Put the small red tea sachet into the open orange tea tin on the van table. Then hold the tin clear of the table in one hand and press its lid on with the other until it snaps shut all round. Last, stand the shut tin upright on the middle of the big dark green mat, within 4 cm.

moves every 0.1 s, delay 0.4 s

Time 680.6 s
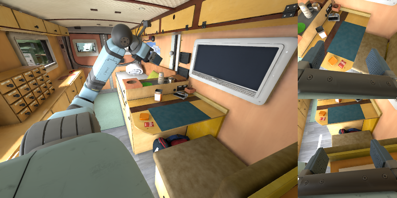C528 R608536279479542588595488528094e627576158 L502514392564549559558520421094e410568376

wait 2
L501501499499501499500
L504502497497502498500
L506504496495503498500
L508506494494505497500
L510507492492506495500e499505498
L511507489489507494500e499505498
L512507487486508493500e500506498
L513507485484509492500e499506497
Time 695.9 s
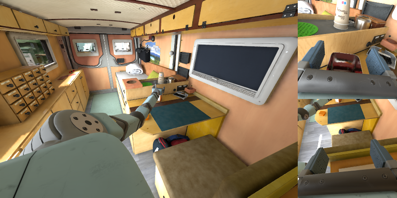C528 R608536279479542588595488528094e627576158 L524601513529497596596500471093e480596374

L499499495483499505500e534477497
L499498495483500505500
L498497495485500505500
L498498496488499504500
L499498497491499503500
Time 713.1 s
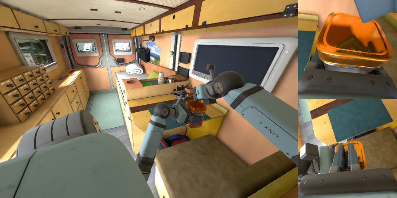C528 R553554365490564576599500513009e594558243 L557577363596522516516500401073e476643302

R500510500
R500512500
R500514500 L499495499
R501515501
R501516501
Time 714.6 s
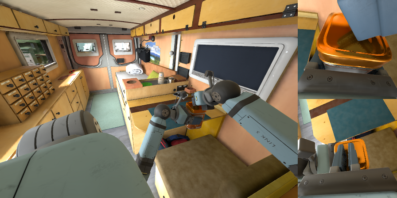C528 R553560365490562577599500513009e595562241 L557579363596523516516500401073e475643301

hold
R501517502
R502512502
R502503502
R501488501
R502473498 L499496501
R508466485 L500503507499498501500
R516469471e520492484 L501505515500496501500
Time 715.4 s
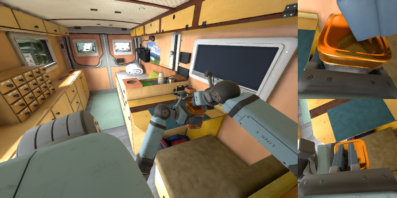C528 R553560365490563577599500513009e594562241 L557579363596523516516500401073e475643301

R522478462e526499476 L503505527500493501500
R523484459e528503471 L503506540500489500500
R523487460 L503510550500486500500
R521488463 L503513555500485501500
R515492472 L503518556499484501500
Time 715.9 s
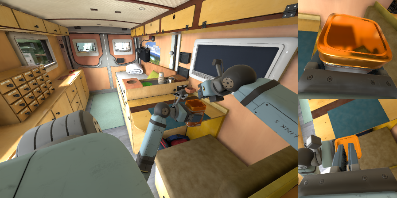C528 R557547359490564576599500513009e599556239 L557577366596522519519500402073e477643303

R509495483 L502522554500484500500e511495506
R504498492 L502526553500484500500e510496505
L502528552500485500500
L502530551500485500500
R500500500 L502530550500485501500e531489499
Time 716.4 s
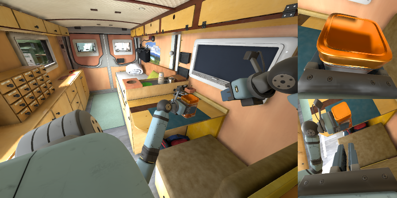C528 R568540339490564576599500513009e612557225 L559583393588522541542500409073e484640309

L502530549500485501500e535487500
L502529549500486500500
L501530548499486500500
L501529545499486501500
L502527536500489501500e525484509
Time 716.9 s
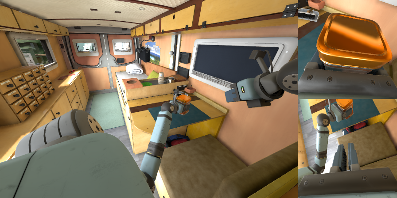C528 R569540337490564576599500513009e613557223 L560597421574522564566500425073e493637311

L501525526500493500500e520487506
L501522515500496500500e508494504
L500519507
L499515504
L500512502
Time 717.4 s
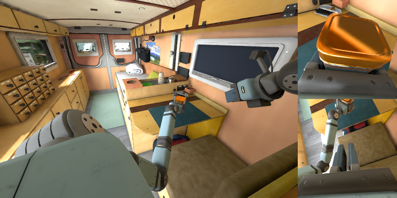C528 R569540337490564576599500513009e613557223 L561612446556522580582500443073e507629317

L500507501
hold
hold
hold
L500501499500500500521
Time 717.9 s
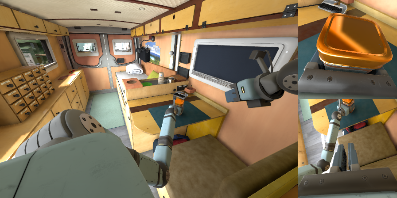C528 R569540337490564576599500513009e613557223 L561622451553522582584500446073e507628319

hold
hold
hold
hold
hold
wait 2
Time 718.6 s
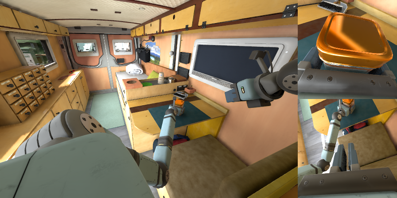C528 R569540337490564576599500513009e613557223 L561623451553522582584500446094e507628319

R500500500500500500540 L498498497499500501500
R500500500500500500540 L495496492
R500499500500500500540 L490492484498500501500
R500500500500500500540 L485488477496500502500
R500500500500500500540 L482481472493500504500e509502477
R500500500500500500540 L480474470491500506500e512498480
R500499500500500500537 L481469471489499508500e516493487
L483467473487499508500e518490495
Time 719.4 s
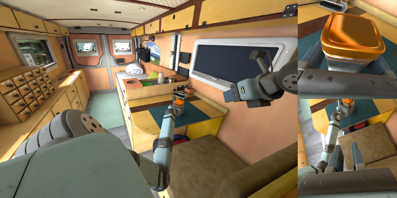C528 R569540337490564576599500513032e613557223 L559621447553525581584500446094e508629315

L485470477488500507500
L488474481490500506500
L492482487493500505500
L495489493496500503500
L498495497
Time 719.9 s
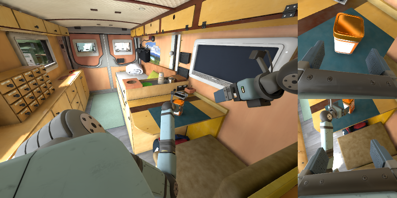C528 R569539337490564576599500513094e613557223 L549607432548544575584500446094e515627306

hold
hold
hold
hold
hold
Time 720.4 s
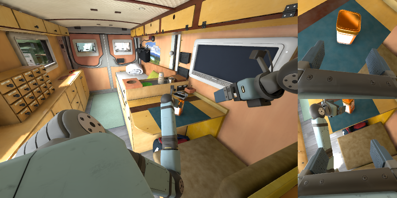C528 R569539337490564576599500513094e613557223 L545598425545556570584500446094e519624307

hold
hold
hold
hold
hold
